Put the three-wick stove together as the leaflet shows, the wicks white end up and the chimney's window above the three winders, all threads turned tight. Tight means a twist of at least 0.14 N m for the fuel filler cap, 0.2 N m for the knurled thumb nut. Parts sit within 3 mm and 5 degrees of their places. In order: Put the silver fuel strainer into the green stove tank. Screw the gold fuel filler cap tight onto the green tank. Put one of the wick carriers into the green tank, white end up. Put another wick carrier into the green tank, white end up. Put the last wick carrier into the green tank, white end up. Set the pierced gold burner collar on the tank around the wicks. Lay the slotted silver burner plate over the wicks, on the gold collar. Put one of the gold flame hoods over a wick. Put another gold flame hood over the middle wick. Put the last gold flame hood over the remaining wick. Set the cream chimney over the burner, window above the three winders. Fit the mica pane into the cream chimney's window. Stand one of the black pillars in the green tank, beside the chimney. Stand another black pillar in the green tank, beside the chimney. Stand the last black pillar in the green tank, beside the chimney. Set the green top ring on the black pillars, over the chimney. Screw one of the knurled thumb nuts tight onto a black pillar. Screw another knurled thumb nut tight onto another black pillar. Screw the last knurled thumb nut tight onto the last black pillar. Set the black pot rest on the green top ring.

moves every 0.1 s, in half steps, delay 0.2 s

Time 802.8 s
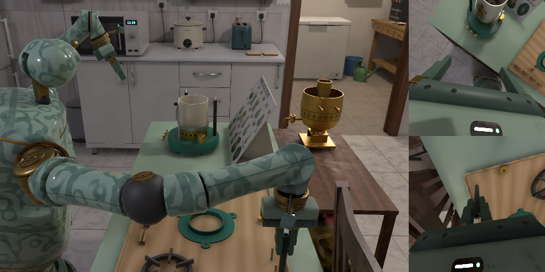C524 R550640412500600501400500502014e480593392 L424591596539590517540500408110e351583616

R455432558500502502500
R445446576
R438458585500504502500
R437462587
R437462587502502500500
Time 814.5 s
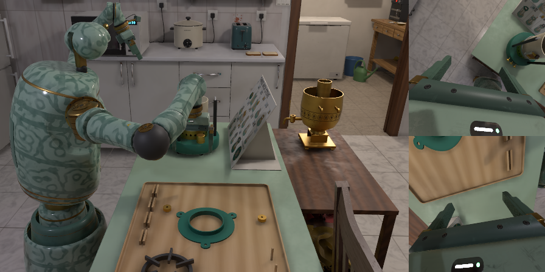C524 R495639528500600502400500507110e470599461 L425591680539590516539500408110e353583701

R524546402498498500500
R522546402
R522546402500498498500
R524546402500496498500
R522544406
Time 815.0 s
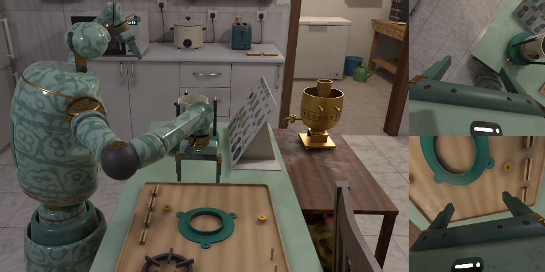C524 R500651504499600501400499505110e453605448 L425591680539590516539500408110e353583701

R520538421
R515528442
R508514469498498500500
R503502492
hold
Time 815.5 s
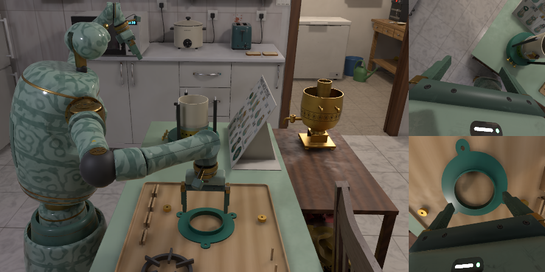C524 R506662480500600501400500503110e443606443 L425591680539590516539500408110e353583701

hold
hold
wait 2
R500500502
hold
hold
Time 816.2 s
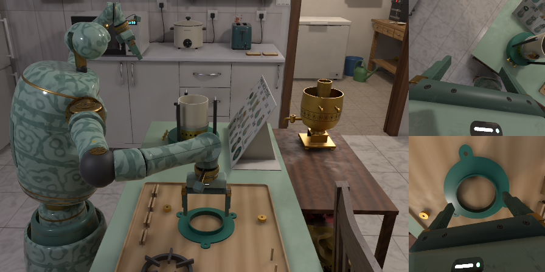C524 R507664478500600500400500502110e443606443 L425591680539590516539500408110e353583701

hold
R498508500
R500518500
R500524498
R500524498502500498500
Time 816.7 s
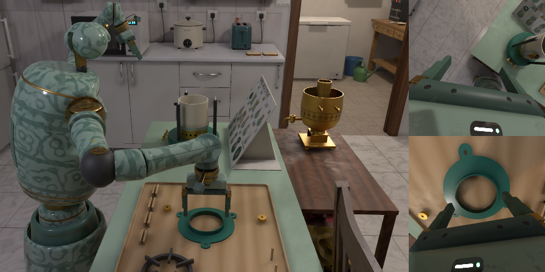C524 R507665478500600500400500502110e443606443 L425591680539590516539500408110e353583701

R500524500
R498522500
R498514500
hold
hold
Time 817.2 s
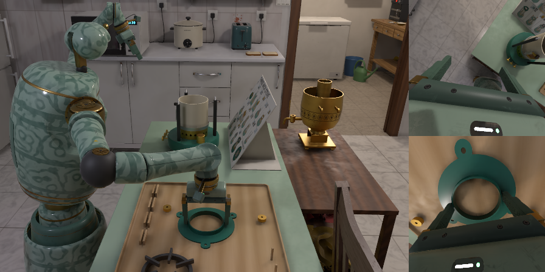C524 R507672478501600501400501502110e443607443 L425591680539590516539500408110e353583701

hold
R500498500500500500460
R500498500500500500460
R500498500500500500490
R500498500500500500490
R500498500500500500490
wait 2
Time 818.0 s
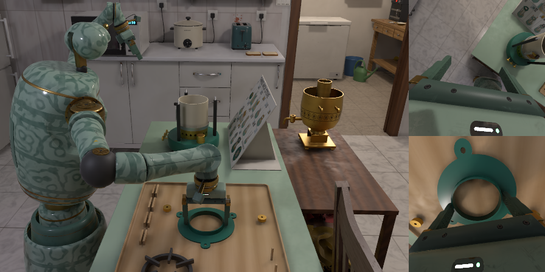C524 R507672478501600501400501502108e443607443 L425591680539590516539500408110e353583701

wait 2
R500484502500502500500e502504500
R501466508e502504502
R506450531500506500500
R515440556500508500500
R520440576498510500500
R523446586500512500500
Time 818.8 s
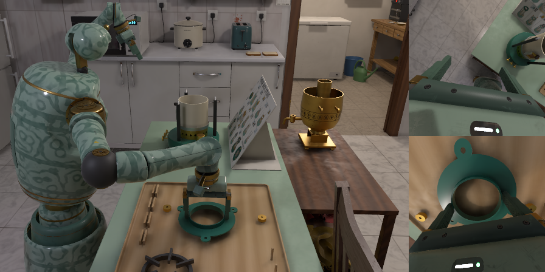C524 R508666481501600501400501504108e445607444 L425591680539590517539500408110e353583701

R524450592500512500500e570484541
R524450594500510500500e566478546
R520450592500510498500
R516452593502512500500
R514452595502512500500
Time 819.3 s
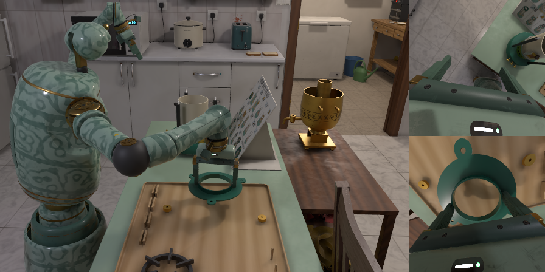C524 R514651504500600500401500515108e462604454 L425591680539590517539500408110e353583700

R510450595500510500500
R504452596500510500500
R500452597502510498500
R496452595502510498500
R492454594500512500500
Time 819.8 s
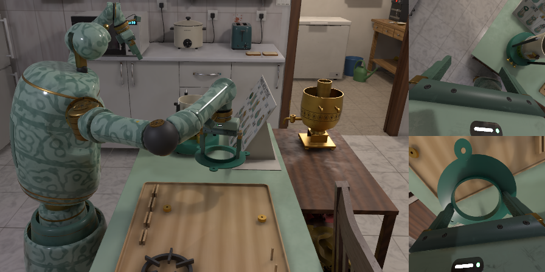C524 R518640528500600500403500525108e478598471 L425591680539590517539500408110e353583700

R490454596500512500500
R488452596500510498500
R482454595502510498500
R478454594502512500500
R474454592500512500500
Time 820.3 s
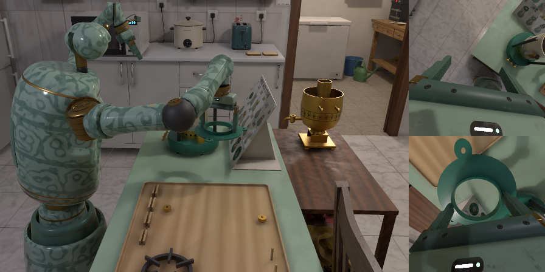C524 R516626557500600500407500536108e487590493 L425591680539591517539500408110e353583700

R472454592500510500500
R467454591502510500500
R463454589502512498500
R459454588502512498500
R457456588500510500500
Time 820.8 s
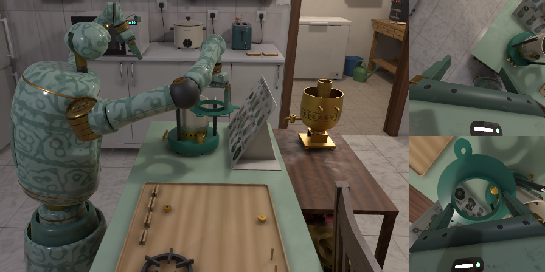C524 R509614583499600500411499546108e489582517 L425591680539591517539500408110e353583700

R455458587500510500500
R455464589502512498500
R455488587502512498500
R458514580502510500500
R472536552500508500500
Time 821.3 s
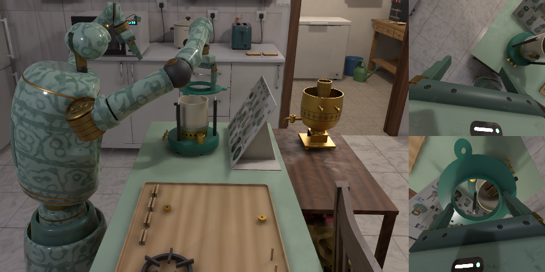C524 R497604607500600500417500556108e481573541 L425591680539591517539500408110e353583700

R489546522500506500500e510540515 Le498500500
R497530504
hold
R498498498
hold
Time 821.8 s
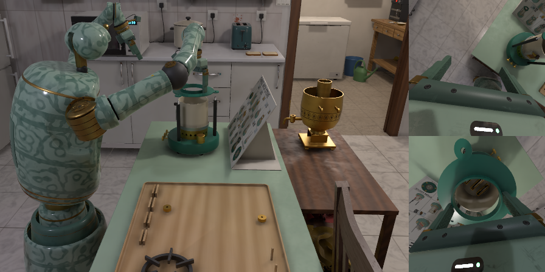C524 R491612619500600500421500562108e479579552 L426591680539591516539500408110e353583700

hold
R500502498
R498506498
R498510498502500498500
R498514498
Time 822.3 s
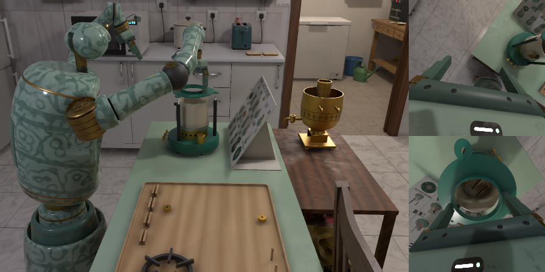C524 R491612619500600500421500562108e479580552 L425591680539591516539500408110e353583700

R500516498
R500516500
R498518500
R498520498
R498514498
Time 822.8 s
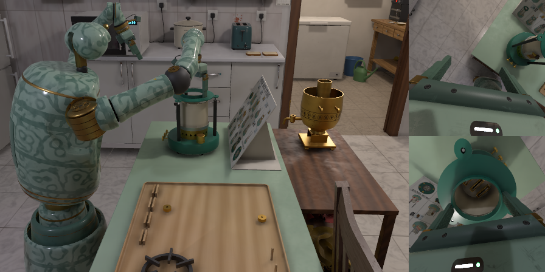C524 R491617619500600501421500562108e481583550 L425591680539591516539500408110e353583700

hold
hold
hold
hold
R500502500500500500510
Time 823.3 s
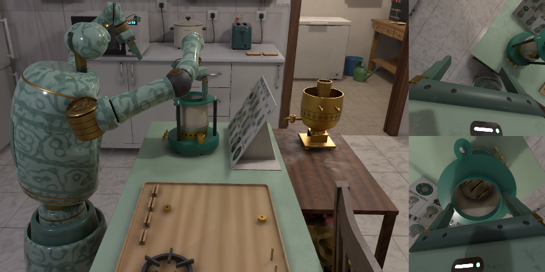C524 R491620619501600501421500562108e482585550 L425591680539590516539500408110e353583700

hold
hold
hold
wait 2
R500486498
R500472498
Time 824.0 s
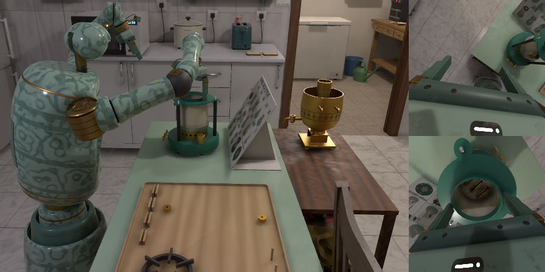C524 R491620619500600501421500562110e482585550 L425591680539590516539500408110e353583700

R499456492
R501450480500496500500
R511458446500492500500
R517476413500492500500
R519500395500490500500
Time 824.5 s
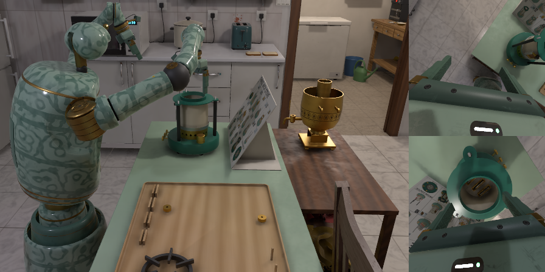C524 R492611616500600501420500560110e480579549 L425591680539590516539500408110e353583700

R518518391498490500500
R516528393498490500500e527528396
R517532395498490502500e519532395
R518534393498490502500e511534396
R518532391498490500500
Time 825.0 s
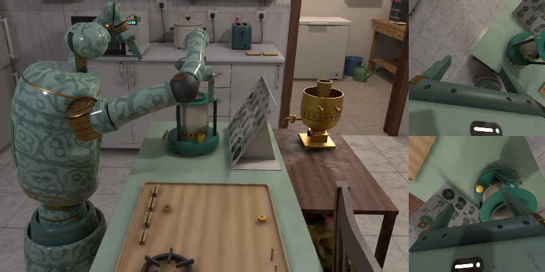C524 R497613588501600501415500552110e488581522 L425591680539591516539500408110e353583700

R518532393498490500500
R518534393498490502500
R519534395498490502500
R517532395498490500500
R516532393500490500500
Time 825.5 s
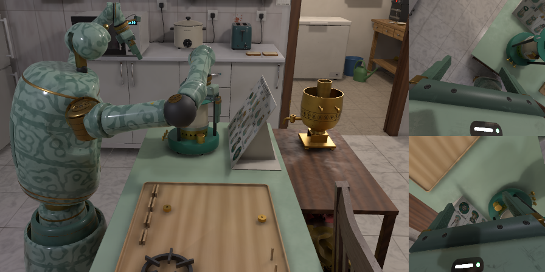C524 R502622560500600501410500544110e488589494 L425591680539590516539500408110e353583700

R516532393500492500500
R518532393498492500500
R519532395498490500500
R519532397498490500500
R519532395498490500500
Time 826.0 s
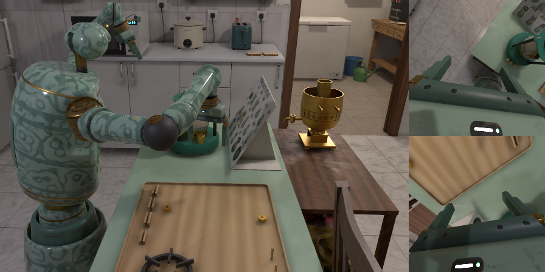C524 R507632531500600501407500536110e477595470 L425591680539590516539500408110e353583700

R517530395500490500500
R517530395500490498500
R519532395498490498500
R519532395498492500500
R519532397498492500500
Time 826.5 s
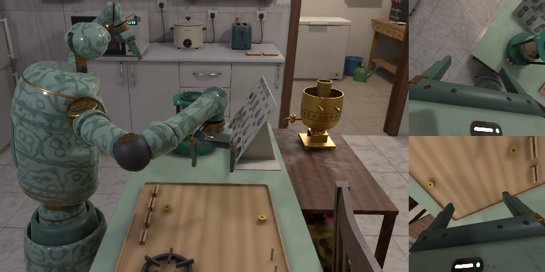C524 R512641502501600501403501526110e462601454 L425591680539590516539500408110e353583700

R519532395498490500500
R519530395500490500500
R519532395500490500500
R519532397498490498500
R519530397498490498500
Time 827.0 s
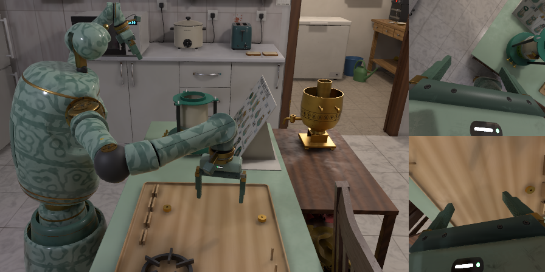C524 R517649473500600502401500517110e451605447 L425591680539590516539500408110e353583700

R519530395498492498500
R519532397498492498500
R519532397500490500500
R519530401500490500500
R517524415498492498500
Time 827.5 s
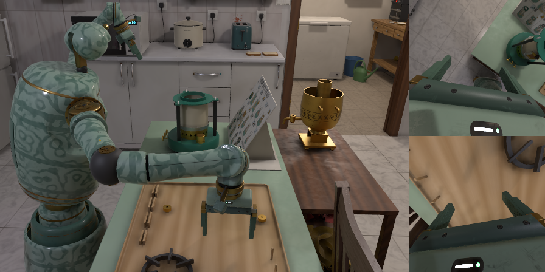C524 R522659445501600501400500508110e449606446 L425591680539590516539500408110e353583700

R514518438498494498500
R508510467
R505502491
hold
hold
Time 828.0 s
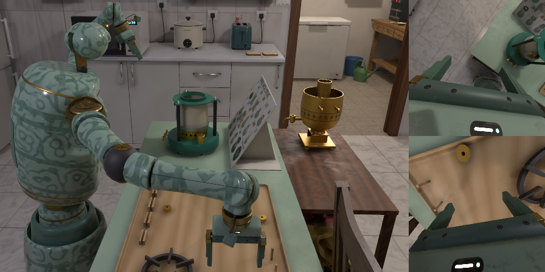C524 R525664428501600502400501502110e456607449 L425591680539590516539500408110e353583700

hold
hold
B499497500
B495490500
B491480501
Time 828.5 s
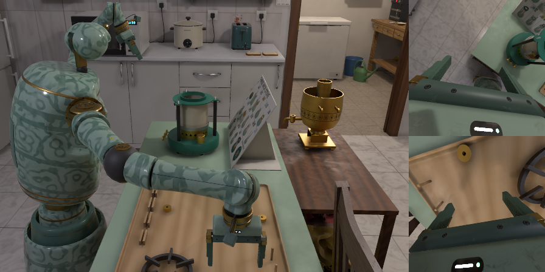C524 R525664428501600501400501502110e456607450 L425591680539590516539500408110e353583700

B487471501
B485467501
B485466501
B486470501
B489477501
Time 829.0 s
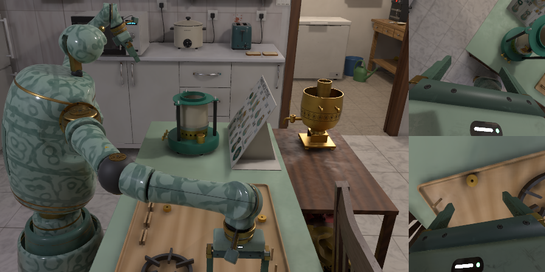C524 R525664415501600501400501502110e456607437 L425591667539590517539500408110e352583688

B494487500
hold
hold
hold
hold
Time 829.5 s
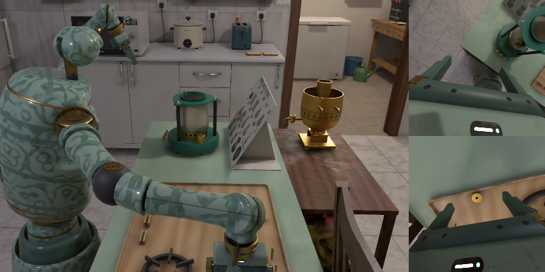C524 R525664405501600501400501502110e456607426 L424591656539590517540500408110e352583676

hold
hold
hold
hold
R500508502500500500460
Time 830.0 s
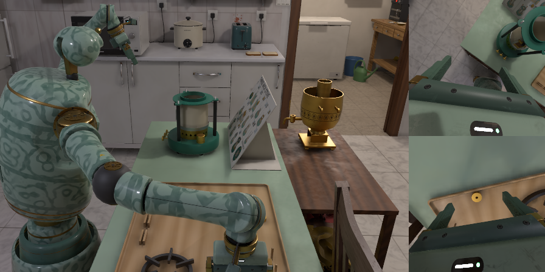C524 R525664405501600501400501502110e456607426 L424591656539590517540500408110e352583676

R501518504500500500460
R500524502500500500460
R500526500500500500469
R500526500
R500524500
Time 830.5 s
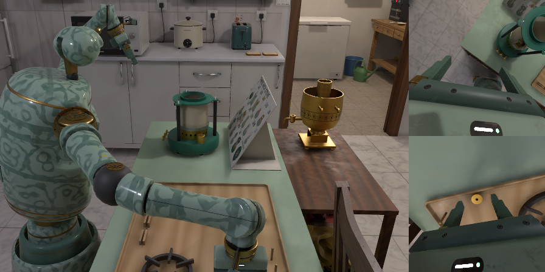C524 R526667405501600501400501502063e456607426 L424591656539590517540500408110e352583677

R498514500
hold
hold
hold
R500500498500500500460
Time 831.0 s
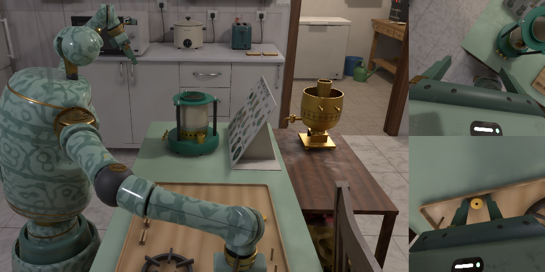C524 R526672405501600501400501502040e457608427 L424591656539590517540500408110e352583677

hold
hold
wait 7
R500484502500498500500
R499468510500494500500
R499458540500486500500
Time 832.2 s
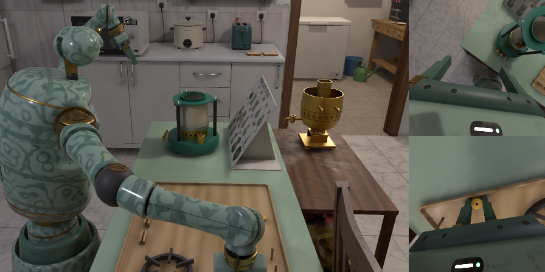C524 R526672405501600501400501502025e457608427 L424591656539590517540500408110e352583677

R501454572500480500500
R502458593500478500500
R502464605500476500500
R502468609500474502500
R502470609502474502500
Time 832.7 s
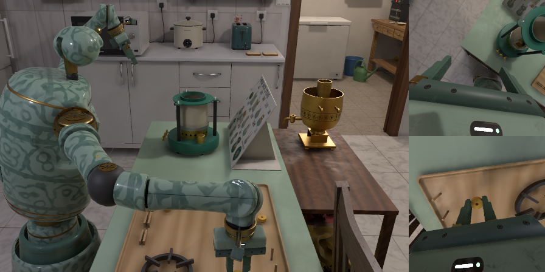C524 R526662419501600500401501488025e453606424 L424591656539590517540500408110e352583677

R500472609502474502500
R496472609502474500500
R494472610502474500500
R494472610500474502500
R492472610500474502500
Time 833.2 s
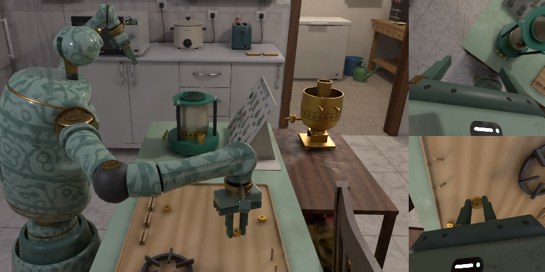C524 R526654448501600500406501465025e457606427 L424591656539591517540500408110e352583677

R488472608502474500500e538486529
R486472607502474500500
R484472607500476500500
R482472607500476500500
R482472607502474500500
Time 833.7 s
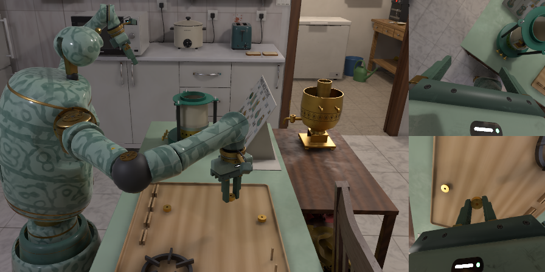C524 R524647474501600500416501445025e466603434 L424591656539591517540500408110e352583677

R479472606502474502500
R477472606500474502500
R473472604500474500500
R471472605502474500500
R469470603502474500500
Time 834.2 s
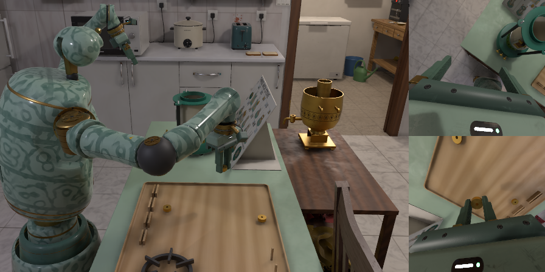C524 R519639506500600500434500425025e478599448 L424591656539590517540500408110e352583677

R467470601502474500500
R467472601500476500500
R465472601500476500500
R463472600502474500500
R461472600502474500500
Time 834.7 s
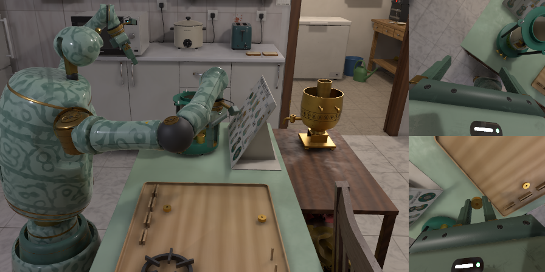C524 R510632535500600500454500411025e487594468 L424591656539590517540500408110e352583677

R460470598502474500500
R458470596502476500500
R456472596502476500500
R454470597500474500500e486480595
R452470595500474500500
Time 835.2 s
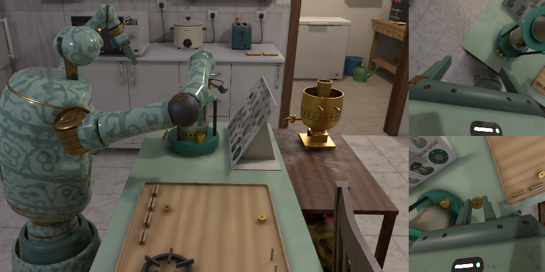C524 R501625559500600500474500403025e490586492 L424591656539591517540500408110e352583677

R450470595502474500500
R450470593502474500500
R451472589502476500500
R459476576502480500500
R469480556502484500500
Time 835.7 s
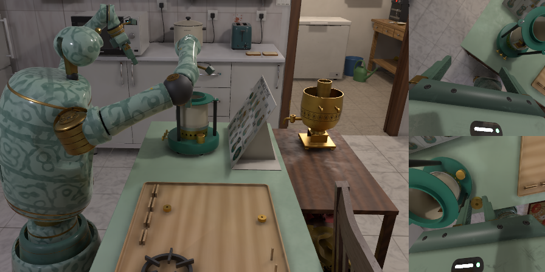C524 R486616588499600500501500400025e483579518 L424591656539591517540500408110e352583677

R484488530
hold
hold
hold
R490502497
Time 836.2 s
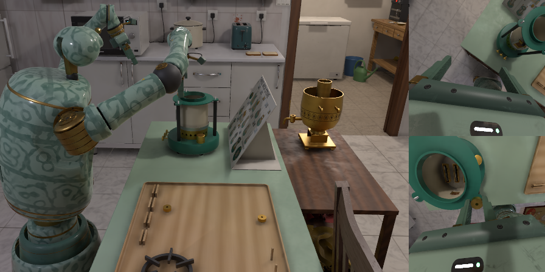C524 R479612601499600500512500401025e475576531 L424591657539590517540500408110e352583677

R481506494
R485510496
R494514499
R498518500
R500518498e510522499
